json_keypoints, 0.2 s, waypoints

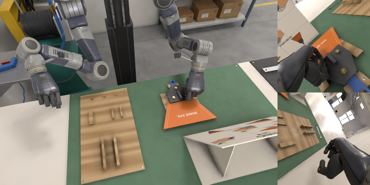R 458 -334 136, 38 -12 -92, 82 51 26, 10, tips 18 29 106, 18 65 108, 6 43 74, -10 40 66, -21 39 59. L 450 235 11, -1 -15 -99, -95 30 -4, 5, tips 18 -33 106, 18 -62 107, 6 -44 64, -9 -42 56, -22 -41 51. Base. Camera 909 -79 699, -61 11 -78, 22 98 -3
{"right": {"points": [412.7, -318.8, 246.2, 445.3, -341.6, 132.0, 470.1, -326.0, 139.9], "thumb": [17.9, 28.8, 106.4], "index": [17.8, 64.9, 107.8], "middle": [6.0, 43.4, 74.3], "ring": [-9.9, 40.1, 65.7], "little": [-21.0, 39.0, 59.1]}, "left": {"points": [450.9, 253.1, 129.7, 438.1, 239.3, 10.5, 462.1, 231.7, 11.5], "thumb": [17.5, -32.8, 106.0], "index": [17.9, -61.9, 107.0], "middle": [6.4, -43.9, 63.7], "ring": [-9.2, -42.3, 56.1], "little": [-22.1, -40.8, 51.1]}, "base": [0.0, 0.0, 0.000]}

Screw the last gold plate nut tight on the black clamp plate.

{"right": {"points": [412.5, -319.6, 246.0, 445.0, -342.4, 131.7, 470.0, -326.6, 139.8], "thumb": [17.8, 29.1, 107.1], "index": [17.7, 64.5, 107.7], "middle": [6.0, 43.5, 74.1], "ring": [-9.9, 40.2, 64.9], "little": [-20.7, 38.9, 59.2]}, "left": {"points": [450.0, 252.1, 130.5, 439.1, 234.0, 11.9, 458.9, 236.6, 11.4], "thumb": [17.6, -36.6, 106.7], "index": [18.0, -57.8, 108.0], "middle": [6.4, -43.9, 74.6], "ring": [-10.3, -40.3, 66.1], "little": [-21.1, -38.9, 60.1]}}
